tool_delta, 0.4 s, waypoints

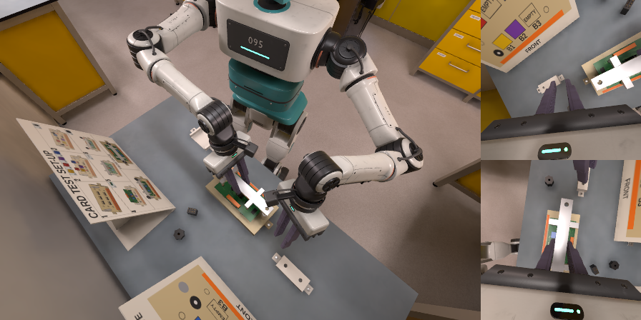R 9 622 249, 23 94 -23, -70 0 -72, 30. L 118 610 93, -13 94 -31, -40 24 88, 25. Base. Camera 754, 1 88 47, 100 -1 0

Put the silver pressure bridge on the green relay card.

R497501507500501500494 L500501499 B500500500
